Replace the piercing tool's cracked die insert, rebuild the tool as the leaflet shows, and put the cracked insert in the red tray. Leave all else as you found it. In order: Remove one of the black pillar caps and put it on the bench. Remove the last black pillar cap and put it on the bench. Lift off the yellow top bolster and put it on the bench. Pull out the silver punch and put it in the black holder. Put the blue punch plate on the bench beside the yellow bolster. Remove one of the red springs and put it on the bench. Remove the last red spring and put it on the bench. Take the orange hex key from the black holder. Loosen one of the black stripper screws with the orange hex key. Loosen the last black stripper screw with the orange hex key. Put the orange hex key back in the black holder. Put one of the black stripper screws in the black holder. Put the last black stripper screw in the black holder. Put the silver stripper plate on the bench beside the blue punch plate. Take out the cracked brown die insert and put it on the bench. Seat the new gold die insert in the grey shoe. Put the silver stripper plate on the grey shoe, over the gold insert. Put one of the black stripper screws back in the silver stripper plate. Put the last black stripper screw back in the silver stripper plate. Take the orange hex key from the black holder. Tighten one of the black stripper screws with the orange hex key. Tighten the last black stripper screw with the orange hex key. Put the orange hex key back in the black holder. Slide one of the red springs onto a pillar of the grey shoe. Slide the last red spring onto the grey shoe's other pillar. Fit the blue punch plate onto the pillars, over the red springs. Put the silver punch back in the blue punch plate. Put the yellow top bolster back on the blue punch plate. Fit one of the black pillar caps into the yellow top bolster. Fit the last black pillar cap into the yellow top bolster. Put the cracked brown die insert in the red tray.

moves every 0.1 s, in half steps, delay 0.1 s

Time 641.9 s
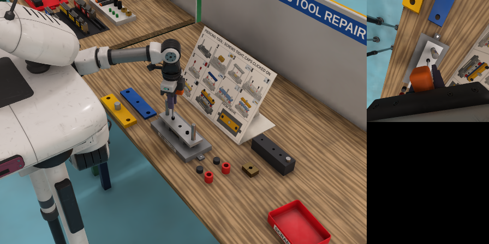C541 R489755560500600501550499587021e401707552

R497504498498622503500e498492499
R496504499501620503500
R496504499501620503500
R497504501499620504500
R497504501499620504500
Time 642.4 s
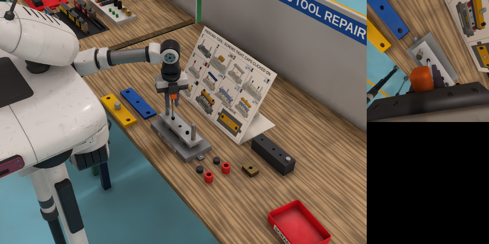C541 R489755560501600502600499500021e401708552

R497504501501620503500
R497504501499618502500
R497504501499608502500
R499504502501592503500
R497504501501556503500
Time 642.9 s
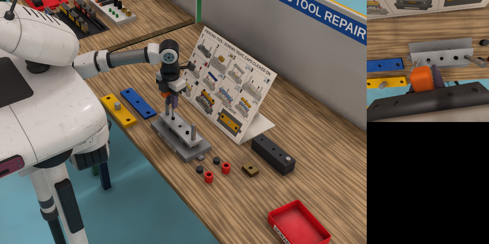C541 R489755560502600502561500421021e400712552

hold
R497504501499504502500
hold
hold
R498486499
